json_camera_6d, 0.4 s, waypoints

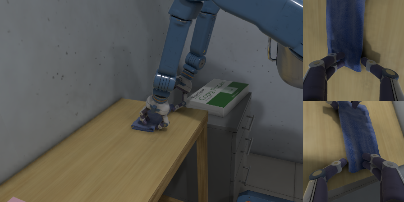R 86 22 1132, -47 87 18, -78 -50 37, 37, tips 0 -25 144, 12 29 147, -12 30 147. L 5 92 1000, -17 69 70, 85 46 -25, 38, tips 0 26 144, 12 -29 146, -12 -29 146. Camera 664, -11 -90 -42
{"right": {"position": [0.086, 0.022, 1.132], "rotation": [-0.407, -0.036, -0.913, -0.783, -0.500, 0.369], "gripper": 0.037, "thumb": [0.000, -0.025, 0.144], "index": [0.012, 0.029, 0.147], "middle": [-0.012, 0.030, 0.147]}, "left": {"position": [0.005, 0.092, 1.000], "rotation": [0.497, -0.553, 0.669, 0.851, 0.461, -0.252], "gripper": 0.038, "thumb": [0.000, 0.026, 0.144], "index": [0.012, -0.029, 0.146], "middle": [-0.012, -0.029, 0.146]}}

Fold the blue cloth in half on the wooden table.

{"right": {"position": [0.091, 0.022, 1.131], "rotation": [-0.407, -0.034, -0.913, -0.785, -0.498, 0.368], "gripper": 0.053, "thumb": [0.000, -0.041, 0.146], "index": [0.012, 0.030, 0.147], "middle": [-0.012, 0.029, 0.146]}, "left": {"position": [0.008, 0.094, 0.998], "rotation": [0.497, -0.553, 0.669, 0.852, 0.459, -0.253], "gripper": 0.049, "thumb": [0.000, 0.038, 0.146], "index": [0.012, -0.029, 0.147], "middle": [-0.012, -0.029, 0.147]}}
